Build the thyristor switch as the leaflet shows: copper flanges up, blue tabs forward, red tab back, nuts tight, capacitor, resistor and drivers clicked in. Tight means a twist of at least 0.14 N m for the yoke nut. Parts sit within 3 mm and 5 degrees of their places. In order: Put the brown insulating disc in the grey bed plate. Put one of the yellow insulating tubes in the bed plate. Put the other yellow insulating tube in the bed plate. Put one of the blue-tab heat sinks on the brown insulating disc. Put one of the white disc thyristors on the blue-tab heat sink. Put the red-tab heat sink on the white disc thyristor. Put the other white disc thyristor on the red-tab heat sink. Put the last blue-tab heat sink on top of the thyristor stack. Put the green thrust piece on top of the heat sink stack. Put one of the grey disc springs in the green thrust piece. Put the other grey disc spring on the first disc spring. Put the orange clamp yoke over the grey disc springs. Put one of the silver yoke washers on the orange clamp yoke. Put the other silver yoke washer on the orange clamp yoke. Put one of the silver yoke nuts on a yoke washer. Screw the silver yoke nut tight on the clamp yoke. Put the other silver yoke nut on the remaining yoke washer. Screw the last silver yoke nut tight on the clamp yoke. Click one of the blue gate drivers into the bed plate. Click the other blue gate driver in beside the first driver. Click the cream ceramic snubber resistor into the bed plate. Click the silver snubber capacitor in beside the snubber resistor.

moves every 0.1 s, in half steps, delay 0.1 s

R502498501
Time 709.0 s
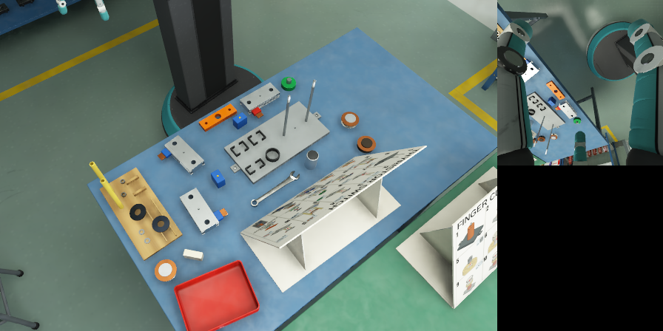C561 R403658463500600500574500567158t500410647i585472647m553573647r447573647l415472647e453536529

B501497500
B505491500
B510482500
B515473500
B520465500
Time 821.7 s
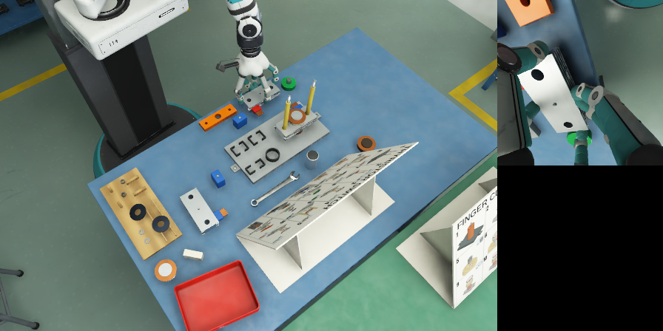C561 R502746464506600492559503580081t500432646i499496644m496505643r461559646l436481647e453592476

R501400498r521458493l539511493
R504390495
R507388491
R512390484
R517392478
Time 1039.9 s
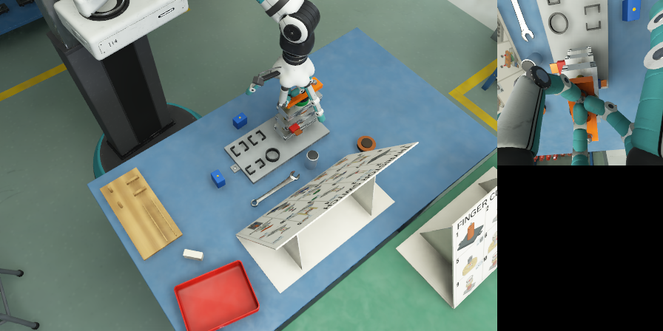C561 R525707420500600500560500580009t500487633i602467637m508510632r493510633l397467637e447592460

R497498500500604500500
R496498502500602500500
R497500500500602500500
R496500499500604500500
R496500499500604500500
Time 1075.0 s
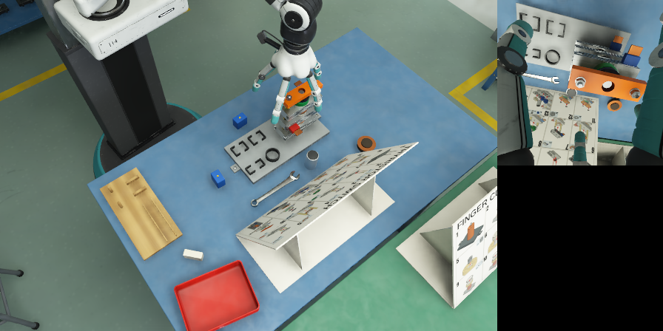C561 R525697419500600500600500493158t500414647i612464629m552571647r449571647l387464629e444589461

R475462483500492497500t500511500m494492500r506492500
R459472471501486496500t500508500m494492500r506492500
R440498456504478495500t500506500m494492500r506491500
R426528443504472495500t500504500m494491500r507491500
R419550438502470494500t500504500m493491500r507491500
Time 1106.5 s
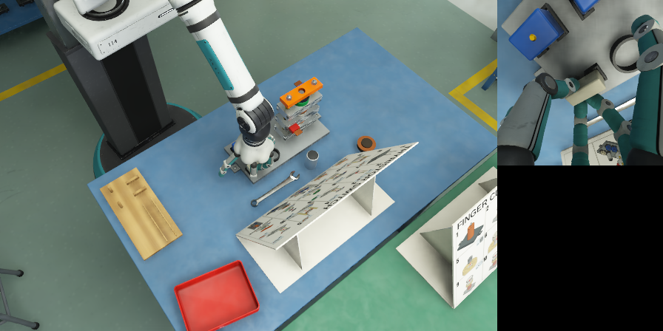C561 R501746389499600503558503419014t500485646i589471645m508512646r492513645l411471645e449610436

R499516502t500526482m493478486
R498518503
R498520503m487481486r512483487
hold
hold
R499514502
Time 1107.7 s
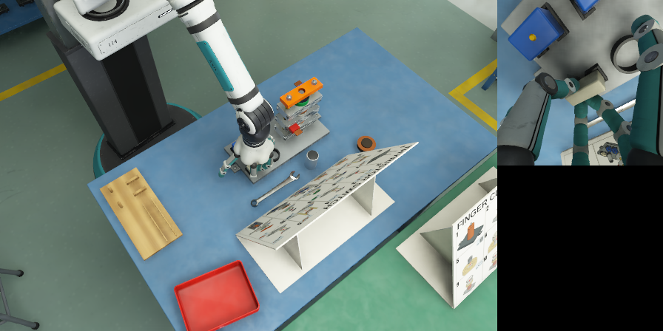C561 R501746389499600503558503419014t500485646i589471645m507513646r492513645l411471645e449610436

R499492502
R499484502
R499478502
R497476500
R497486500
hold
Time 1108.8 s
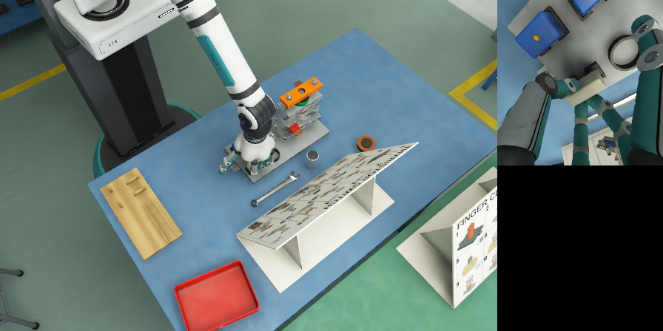C561 R501744390498600502558503419014t500485646i589471645m508513646r492513645l411471645e449609437

hold
R497502500
hold
hold
R499504502
R499508502
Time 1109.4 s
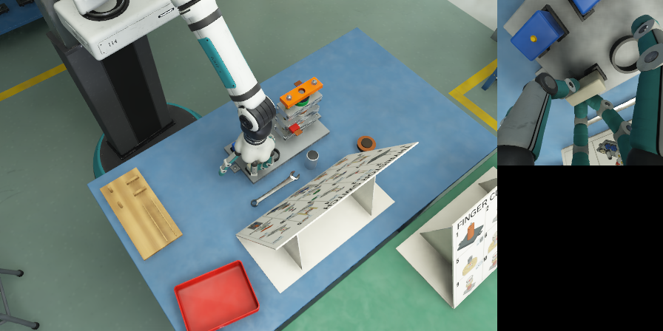C561 R501745389498600502558503419014t500485646i589471645m507513646r492513645l411471645e450610437

R499512502
R499514502
R499516502
R499518502
R499520504m488481487
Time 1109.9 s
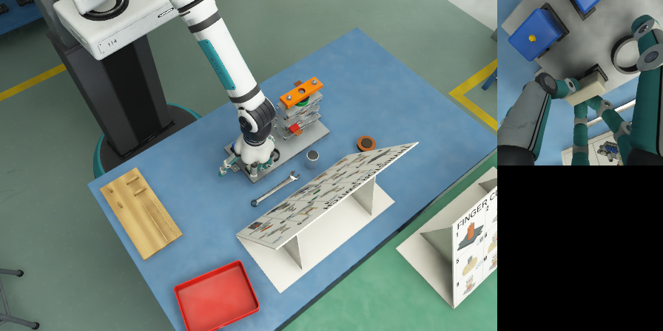C561 R501746389498600502558503419013t500485646i589471645m507512645r492513645l411471645e450611436

R499524504
hold
hold
R499518504
R499512504
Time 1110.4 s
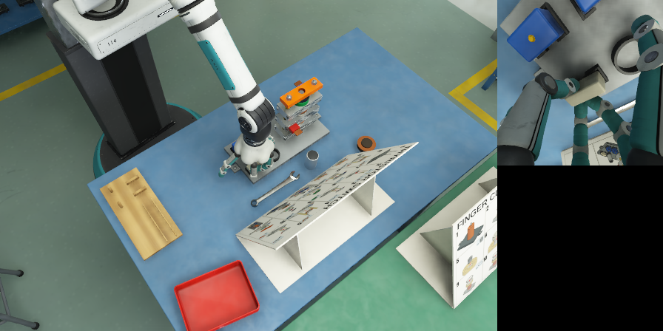C561 R501746389498600502558503419013t500485646i589471645m506513645r492513645l411471645e450611436

R500506503
R500502503
hold
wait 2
R499494504
R499484504
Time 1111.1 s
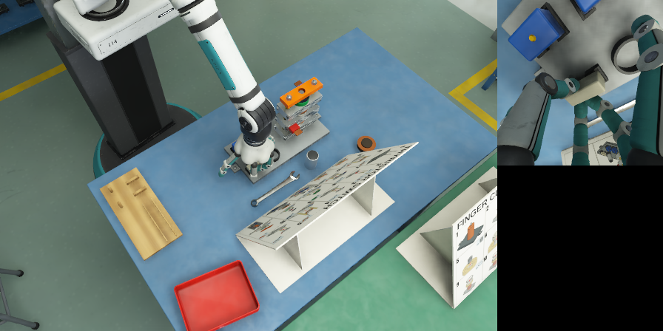C561 R501746389498600502558503419013t500485646i589471645m506513646r492513645l411471645e450610436

R500478503m488479485
R499478502
R497486500
hold
hold
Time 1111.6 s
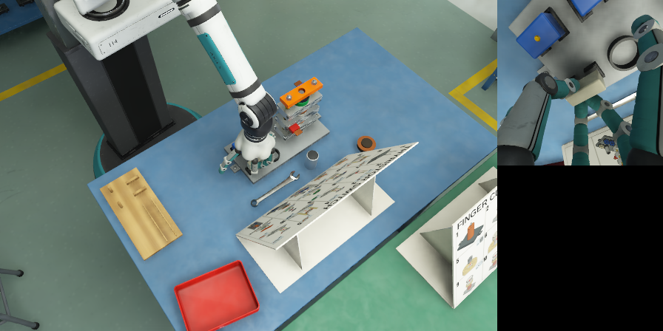C561 R501742390497600502558503419014t500485646i589471645m507513646r492513645l411471645e449608438

hold
R497506500498498503500
R497512500496496505500
R497514500
R497512500
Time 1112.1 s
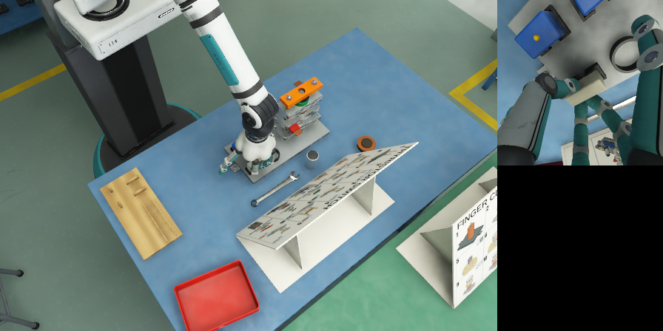C561 R501744390495600500559503420014t500485646i589471645m507513646r492513645l411471645e450610437

hold
hold
R497506500
R497510500
R497512500
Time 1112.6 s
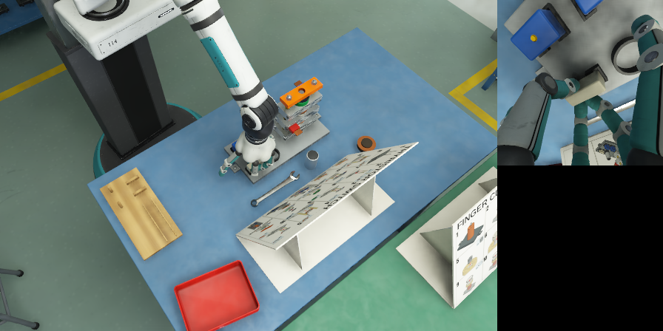C561 R501745389495600500559503420013t500485646i589471645m506513646r492513645l411471645e450610437

R498516503
R498518503
R498520503500500503500
R498524503
R498528503
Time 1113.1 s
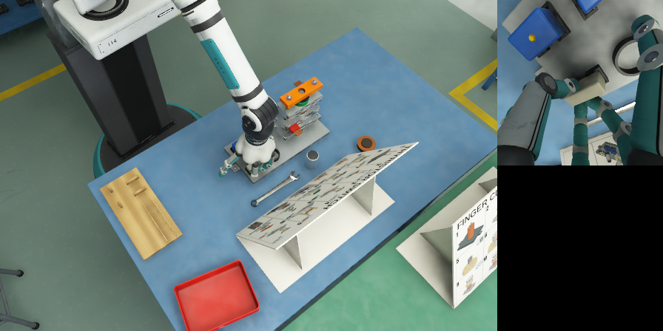C561 R501747389495600500560503420013t500485646i589471645m506513645r492513645l411471645e451612436

R498528503500500500500
R498526503
R498522503
R498518503
R498514503
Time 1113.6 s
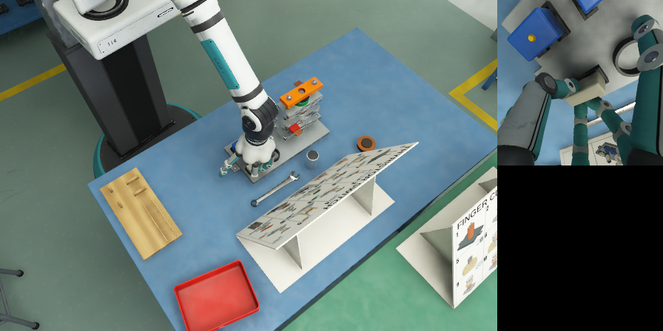C561 R501747389495600500560503420013t500486646i589471645m506513645r492513645l411471645e451612436

R498510503
R498506503
R498502503
hold
R498502503
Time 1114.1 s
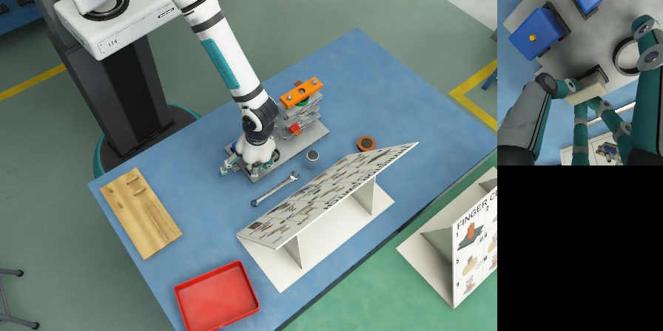C561 R501746389495600500560503420013t500485646i589471645m506513646r492513645l411471645e451611437

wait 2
R498494503
R498484503
R499478502
R499476502
R497486500
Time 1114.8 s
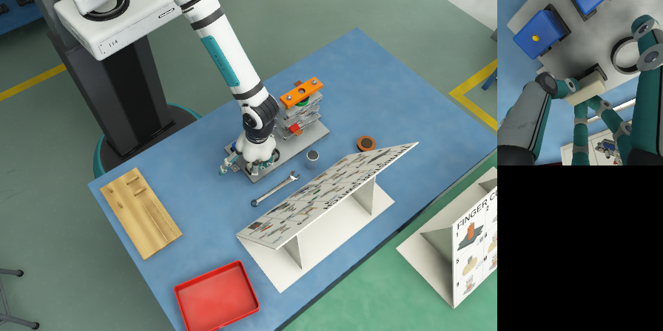C561 R501743390495600500560503420013t500485646i589471645m506513646r492513645l411471645e450609438

hold
hold
hold
R499504502498500503500
R499510502497500508500
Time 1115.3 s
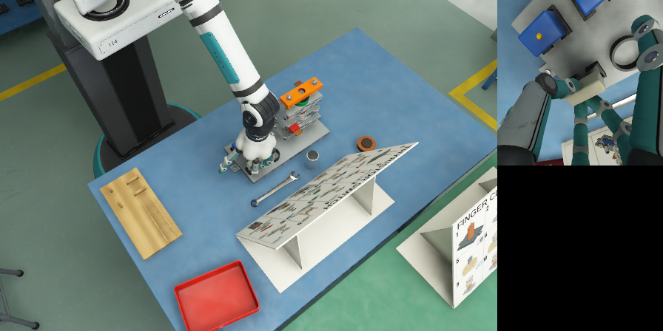C561 R501743390494600499560503420013t500485646i589471645m506513646r492513645l411471645e450609438

R499514502
R499512502
hold
R497502500
hold
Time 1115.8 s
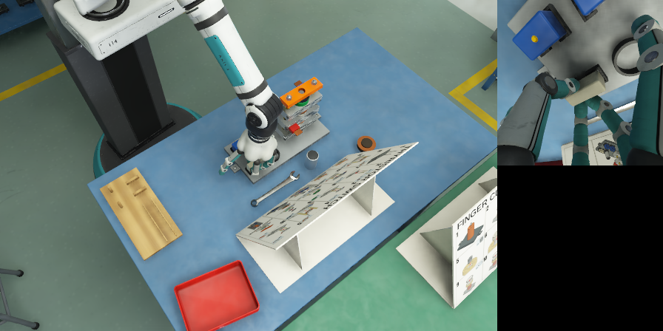C561 R501745390491600499559504420013t500485646i589471645m506513646r492513645l411471645e452611438

hold
R497502500
R497504500t500520488m491484489r508486491
Rt500507497m497494497r503495498
Rt500499500m500501500r500501500
hold
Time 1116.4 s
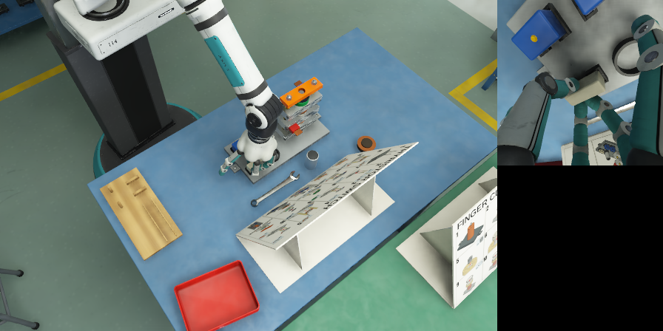C561 R501745389491600499559504420015t500484647i589471645m506514646r491514646l411471645e452611438

Rt500500499m501501499r500501499
Rt500500499r499500499
Rt500497500i502500499m503502500r498502500l498499499
Rt500494500i509497495m506505501r496505501l491497495
Rt500493500i513496493m507505501r495505501l484495491
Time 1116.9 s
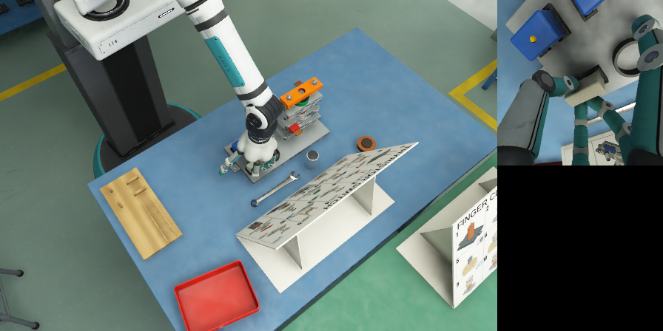C561 R501746390491600499559504420020t500482646i590471644m508516646r490516645l410471644e452611438

Rt500497500i517495489m504503501r497503501l484495490
Ri514496490m502500500r499500500l486496490
Ri511497492r500499500l491497493
Ri506498495l494498495
Ri504499497l497499497
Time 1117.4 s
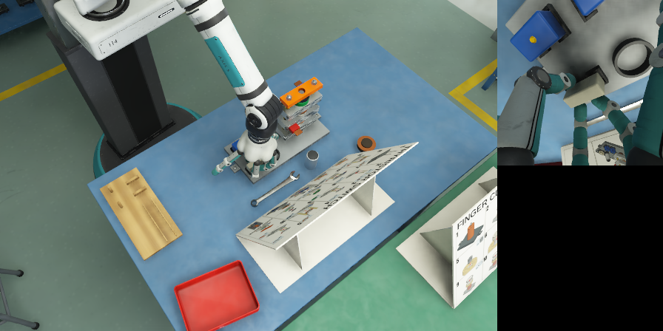C561 R501746390491600499559504420029t500477646i611464631m513519646r487519646l388464630e452611438

hold
Rl498499498
R499496502502500491500
R499494502505500481500
R497492500506500476500
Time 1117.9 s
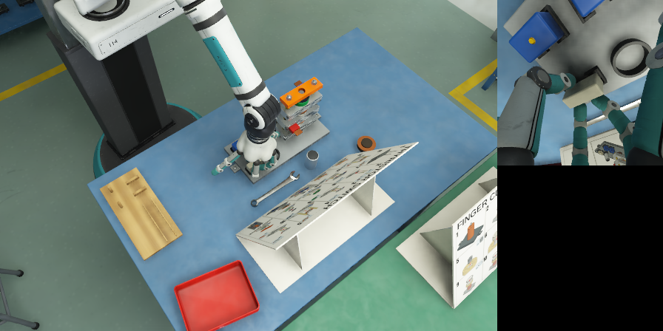C561 R502746390496600500560502420029t500477646i613464629m513519646r487519646l388464630e451611438

R497492500507500478500
R497494500504500485500
hold
hold
Rt500501500m499499500r500499500
Rt500504500m497496500r502497500
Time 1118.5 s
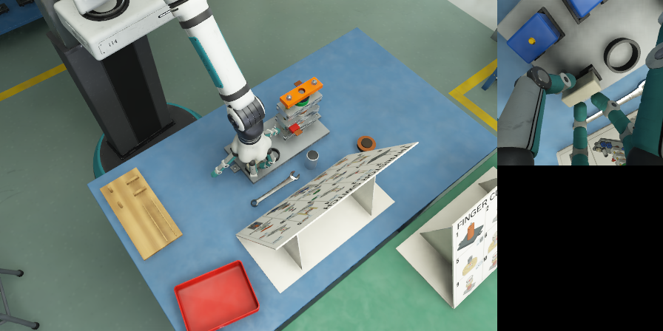C561 R502745390509600503560497420029t500478646i613464629m513518646r487518646l387463629e447607436

Rt500504500
Rt500504500m497496500r503497500
Rt500505500m497496500r503496500
Rm497496500
Rt500499500m500499500r502496500
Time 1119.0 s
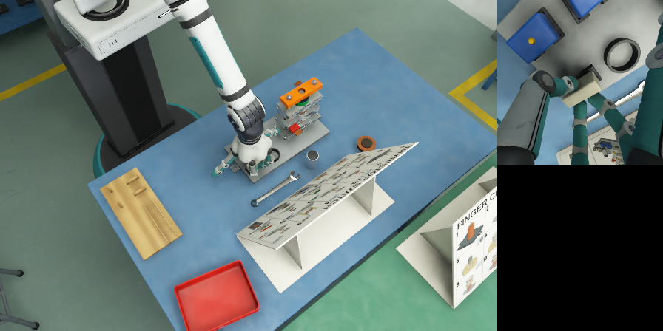C561 R502744390509600503560497420019t500483647i613464629m510514647r490514647l387463629e447607436

Rt500505497m497496497r502496498l501500500
Rt500515491i497500502m492489492r507490493l503501503
Rt500525484i494501505m488483487r512484487l506502505
Rt500526483i494502505m487481486r512483486l506502505
Ri494502505m489481487l507502506
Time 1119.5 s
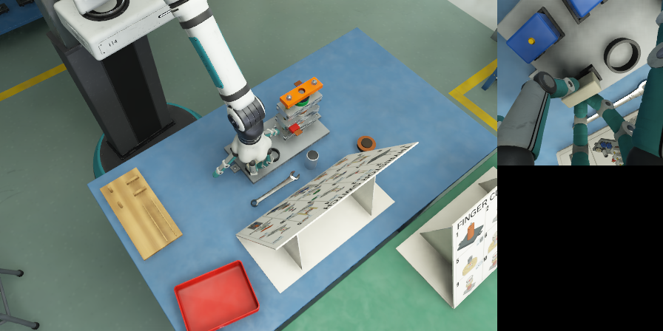C561 R502745390509600503560497420014t500485646i608465633m508513646r492513645l393465634e447607436

Ri494502505l506502505
Ri494502505l506502505
Ri494502504
R499498502500500503500i494502504r510482487
R500494503498500509500
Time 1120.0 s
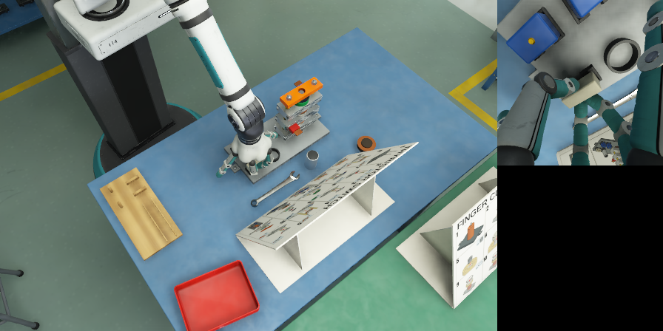C561 R502745390508600503560498420014t500485646i599468640m508513646r492513645l400467640e447607436

R502490504496502515500i495502503r509482487
R500492503497502513500
hold
Ri497501502m491481486
hold
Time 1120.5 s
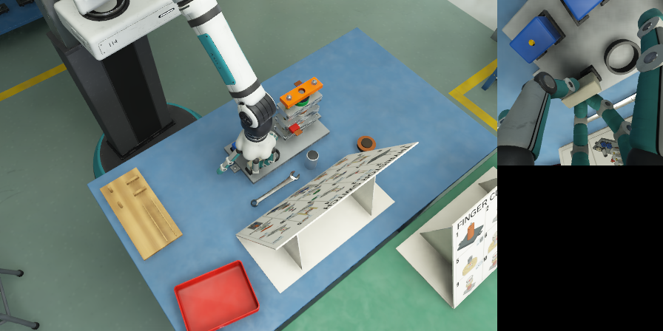C561 R503744391500600502559501419014t500485646i595469643m507513646r492512645l400467640e449608438

hold
R498500499
R498504499
R498506499i501500499m492481487
R498506499
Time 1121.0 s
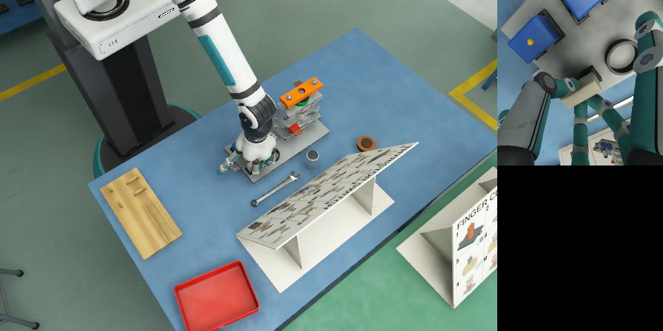C561 R503745390500600502559501419013t500485646i593470644m508512645r492512645l400467640e450609437

hold
Ri498500501r508482487
R497500500
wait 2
R497504500
R497508500m493480487r508482488
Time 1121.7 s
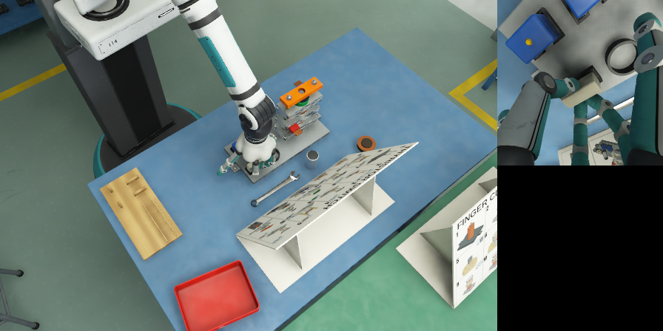C561 R503745390500600502559501419013t500485646i591470645m508512645r492512645l400467640e450609437

R497510500
R497512500
R497514500
R498516503
R498520503
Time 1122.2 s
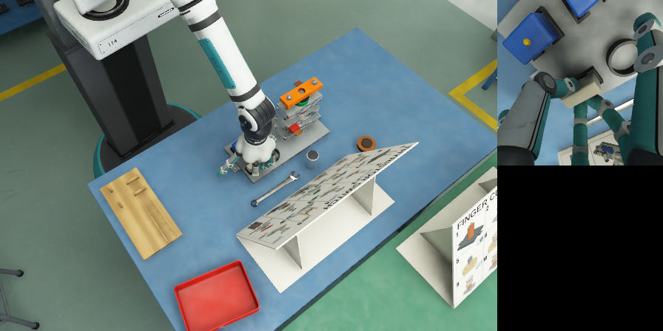C561 R503746390500600501559501419013t500485646i591470645m508512645r492512645l400467640e450610437

R498522503m488483487r511483487
hold
R496514502
R496510502
R496504502
R497500500
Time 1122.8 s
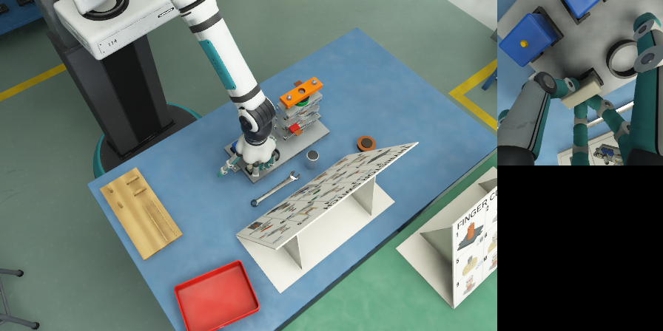C561 R503747390500600501559501419013t500485646i591470645m507512645r492512644l400467640e450611436

R497496500
hold
R497496500
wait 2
Rt500513493m494490494r506491494
Rt500499500m500499500r500499500
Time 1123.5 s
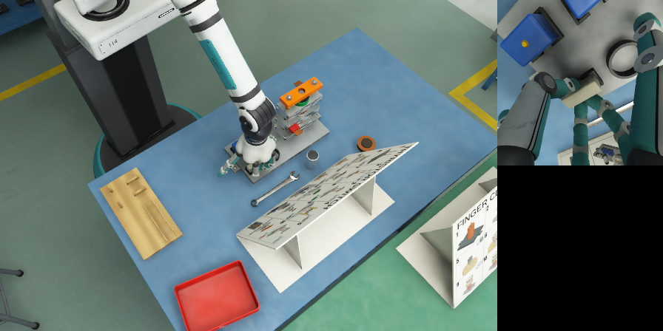C561 R503747390500600502559501419014t500485646i591470645m507513645r492513645l400467640e450610437

Rm500501500r500501500
hold
Rt500500499m500500499r500500499
Rt500500499m501500499r499500499
Rt500496499m503503499r497503499
hold
Rt500497500
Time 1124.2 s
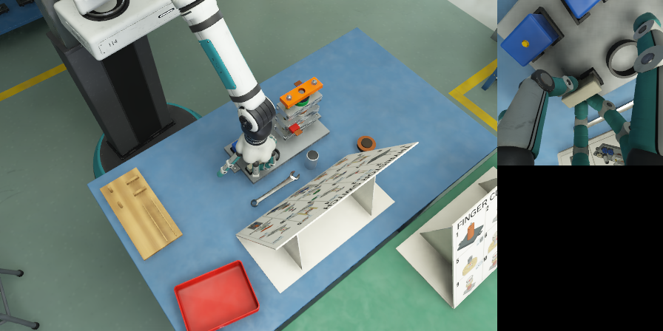C561 R503747390500600502559501419021t500480645i591470645m509516645r490516645l400467640e450610437

Rt500498501i510497494m502502501r498501501l494498496
R496496499i515495490m502501502r498501502l491497493
R492494497t500499501i516495489
R492494497i512496491m502501501r499501501l493498494
Ri509497493l494498494
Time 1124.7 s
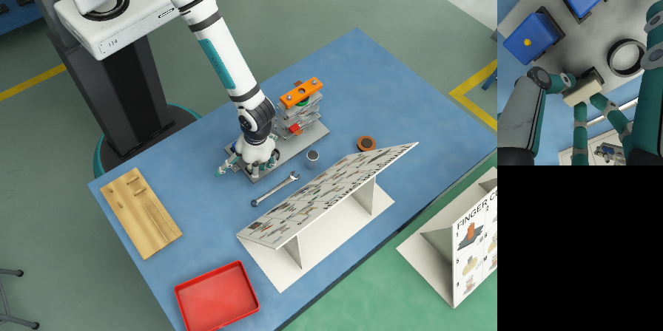C561 R502746390500600502559501419028t500477646i603466637m512518646r487518646l394465635e450610437

Rl496499497
R497498500i503499497r499500500l496499496
hold
R497486500l497499497
R497464500i503499497
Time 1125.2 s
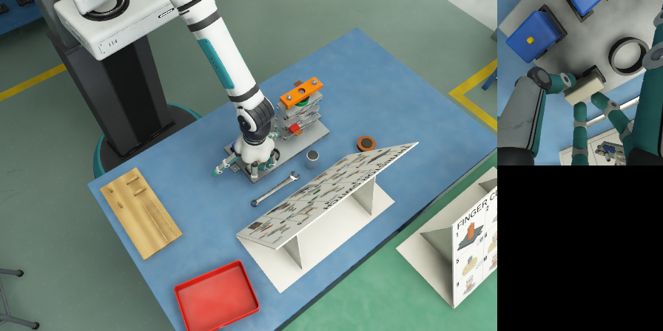C561 R502746390500600502559501419029t500477647i611464631m513519647r487518646l389464631e450610437

R497444500
R497430500
R497424500
R497424500
R497418500t500496500m502503500r498503500
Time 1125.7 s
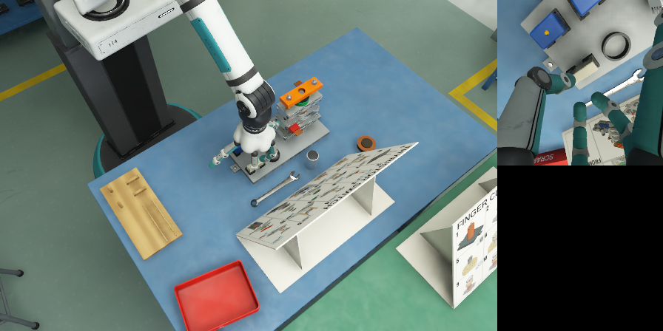C561 R502731390500600501559501419030t500477647i612464630m513519647r486518646l387463629e445601441

R500408500t500493500m504505500r496506500
R503396500t500492500m505506500r496506500
R507384501500502500500t500495500
R516380502500508500500
R526384505500512500500
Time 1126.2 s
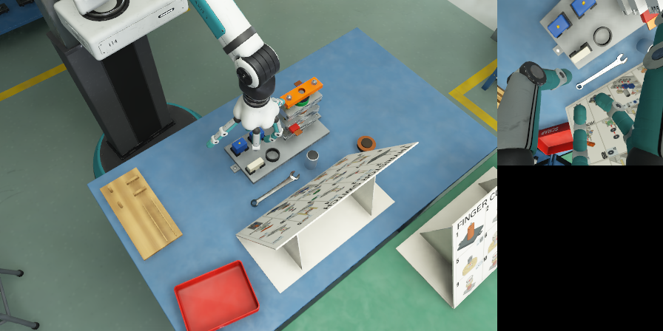C561 R503701390500600501558501418044t500469647i612464630m518524647r482524646l387463629e436589450

R544402506500518500500
R558430507500524500500
R574470509500532500500
R588512510500538500500
R593548511500538500500
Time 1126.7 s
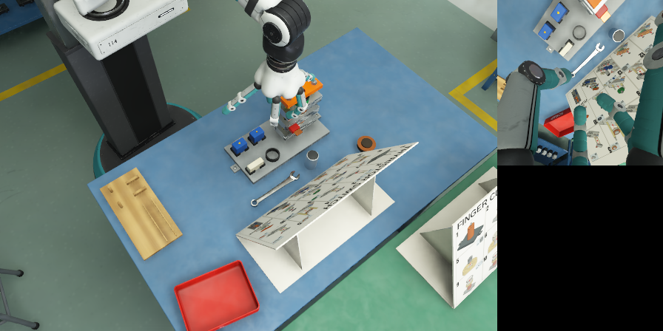C561 R520683392500600500537500407045t500469647i612464630m518525647r482525646l387463629e443594450

R587576512500536500500
R573594511498530499500
R555608507498524499500
R539614505500516497500
R525616504500510497500
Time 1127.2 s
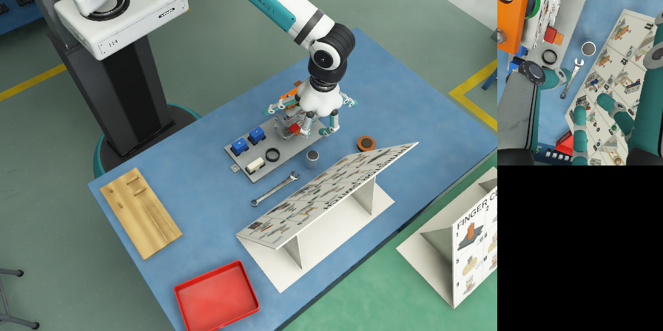C561 R540707394499600500509500400045t500469647i612464630m519525647r482525646l387463629e460614446

R513606503500508497500
R506592502
R502570501
R498548499498500499500
R497528500
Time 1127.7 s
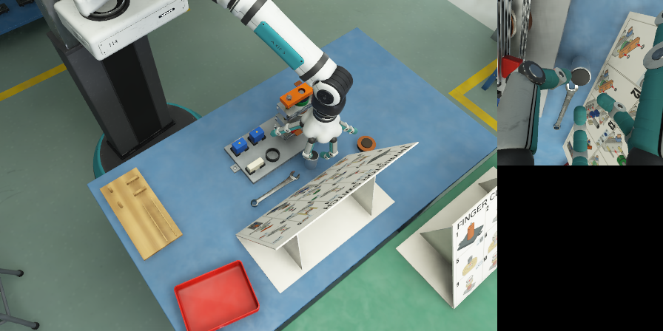C561 R544732395499600500504500400045t500469647i612464630m519525647r482525646l387463629e465626443

hold
hold
hold
hold
R496516499
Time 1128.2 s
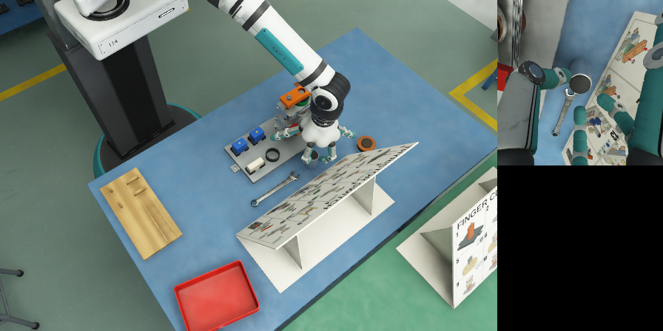C561 R544735395500600500504500400045t500469647i612464630m519525647r482525646l387463629e466627443

R496534499
R498536499
R497528500
R496514502
hold
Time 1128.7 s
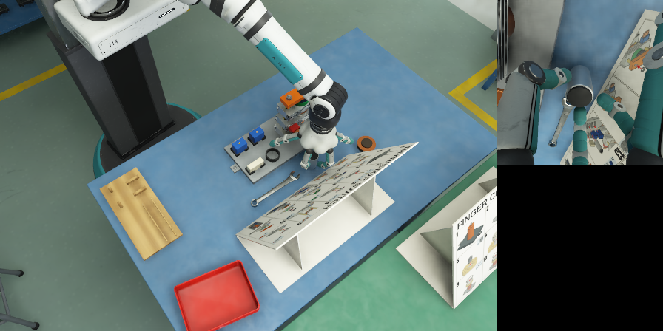C561 R544743395500600500504500400045t500469647i612464630m519525647r482525646l387463629e467632442

R497498500
Rt500502500i501500499m499499500r501499500
Rt500505500m497496500r503497500
Rt500505500
Rt500505500m497496500r503496500
Rt500505500m497496500r502496500
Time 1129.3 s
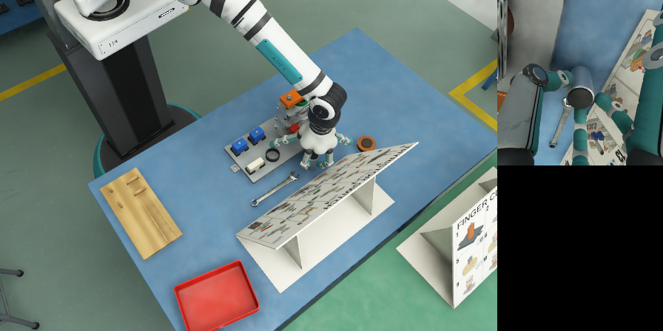C561 R544743395500600500504500400037t500474647i611464631m516522647r485522646l387463629e467632442

Rt500505500m497496500r502496500
Rt500501500m497496500r503496500
Rt500502499m499499499r501499500
Rt500512494i500500499m494492495r505493496l503501503
Rt500522488i498501502m489485490r510486491l506502505
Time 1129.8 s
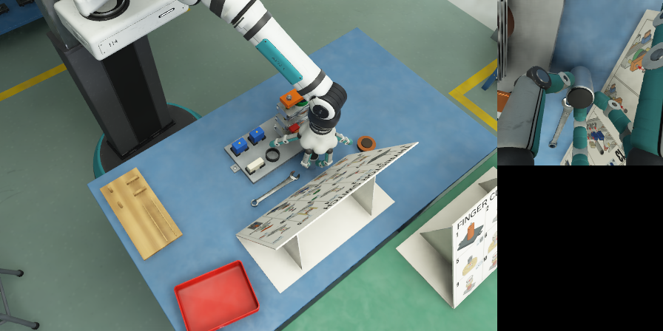C561 R544743395500600500504500400031t500476647i610464632m514519647r486519647l387463629e467632442

Rt500527483i495502504m486480486r514481486l506502505
Ri494502505l506502505
Ri494502505l506502505
Rt500525485i494502505m486480487l506502505
Ri496501503l506502504
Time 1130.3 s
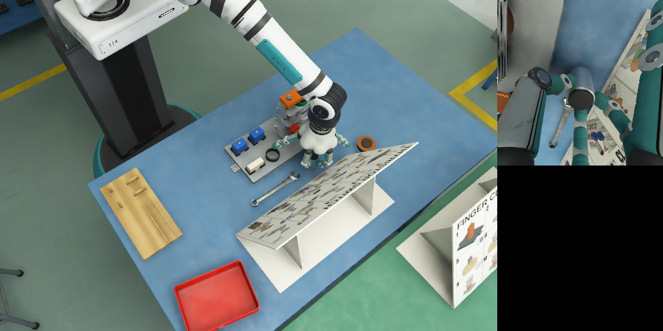C561 R544743395500600500504500400029t500479646i602467638m514519646r487519646l397466637e467632442

R497494500l506502504
R497474500l506502504
R497448500m485481487l507502504
R494418501501494498500
R489396501501484498500
